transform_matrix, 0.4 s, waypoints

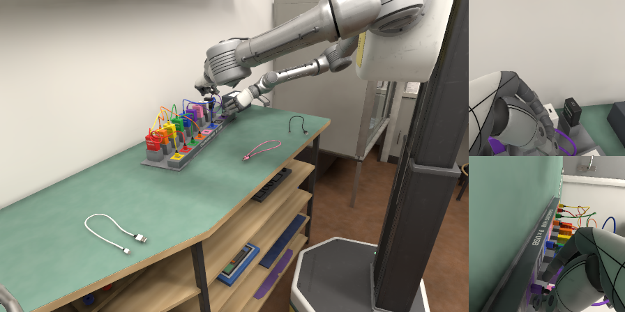R 668 -243 878, 85 10 -52, -6 99 9, 11, tips 15 32 135, 16 70 136, 7 47 80, -11 43 71. L 710 -207 979, -7 -57 -82, -99 12 0, 0, tips 19 -46 123, 20 -56 124, 7 -49 68, -11 -47 60. Base. Camera 151 986 1373, 32 -82 -48, -94 -34 -4
right matrix: -0.525 -0.056 0.849 0.668 0.051 0.994 0.097 -0.243 -0.849 0.094 -0.519 0.878; gripper: 0.011; thumb: 0.015 0.032 0.135; index: 0.016 0.070 0.136; middle: 0.007 0.047 0.080; ring: -0.011 0.043 0.071
left matrix: -0.097 -0.993 -0.072 0.710 -0.811 0.121 -0.572 -0.207 0.576 0.003 -0.817 0.979; gripper: 0.000; thumb: 0.019 -0.046 0.123; index: 0.020 -0.056 0.124; middle: 0.007 -0.049 0.068; ring: -0.011 -0.047 0.060
base: 0.000 0.000 0.000

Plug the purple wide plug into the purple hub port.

right matrix: -0.550 -0.013 0.835 0.640 0.053 0.997 0.050 -0.257 -0.833 0.072 -0.548 0.921; middle: 0.006 0.047 0.080
left matrix: -0.097 -0.993 -0.071 0.710 -0.812 0.121 -0.572 -0.207 0.576 0.002 -0.817 0.979; thumb: 0.024 -0.080 0.102; index: 0.027 -0.027 0.100; middle: 0.007 -0.048 0.067
